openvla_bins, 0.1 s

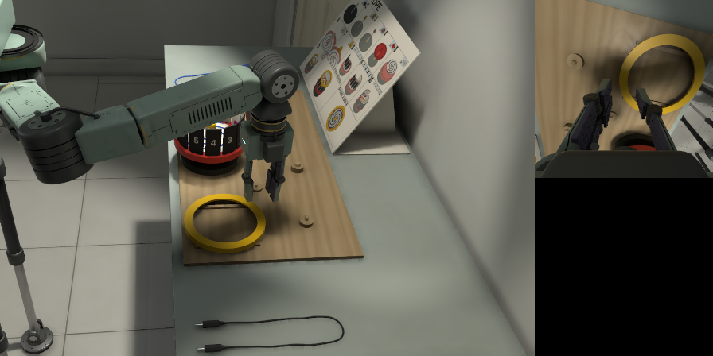R -13 22 1177, -9 78 62, -93 15 -33, 36. Base. Camera 826, 9 -78 -61

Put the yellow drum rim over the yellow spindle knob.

128 133 131 128 128 128 77 128 128 128
